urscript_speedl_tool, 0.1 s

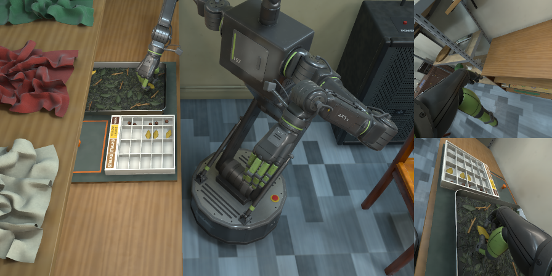R -183 1181 1261, -1 100 -2, -51 -2 -86, 8, tips 17 31 106, 18 63 108, 6 44 69, -10 41 61, -21 40 55. L 183 845 618, 0 100 0, 72 0 69, 96, tips 15 12 123, 21 -106 124, 4 -106 125, -13 -107 122, -28 -104 102. Base. Camera 1231, 4 77 64, 100 -5 0

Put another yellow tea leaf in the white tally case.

speedl(in_tool([0.064, 0.316, -0.011, 0.01, 0.00, 0.65]), a=5) # right
rq_move(242) # right
set_thumb([0.000, 0.000, 0.000]) # right
set_index([0.000, 0.000, 0.000]) # right
set_middle([0.000, 0.000, 0.000]) # right
set_ring([0.000, 0.000, 0.000]) # right
set_little([0.000, 0.000, 0.000]) # right
speedl(in_tool([0.003, -0.002, 0.000, 0.00, 0.00, 0.00]), a=5) # left
rq_move(0) # left
set_thumb([0.000, 0.000, 0.000]) # left
set_index([0.000, 0.000, 0.000]) # left
set_middle([0.000, 0.000, 0.000]) # left
set_ring([0.000, 0.000, 0.000]) # left
set_little([0.000, 0.000, 0.000]) # left
set_base([0.000, 0.000, 0.00])
